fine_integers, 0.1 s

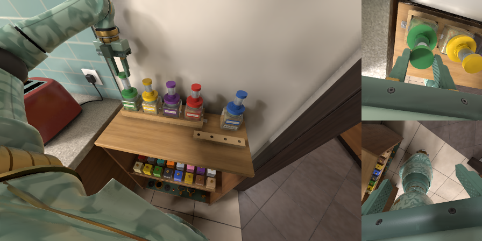R 299 -340 324, 0 -1 -100, -49 -87 1, 110. L 469 479 217, 0 0 -100, 28 -96 0, 38. Base. Head 27 48. Camera 148 36 461, 59 31 -74, 46 -89 0
29923,-33964,32352,30306,-7844,69,11000,46889,47942,21723,-31073,-4406,-2,3845,0,0,0,4770,8385

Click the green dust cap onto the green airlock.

29938,-33982,32342,30308,-7845,70,11000,46934,47945,21077,-31070,-4398,-3,2848,-4,9,2,4760,8383
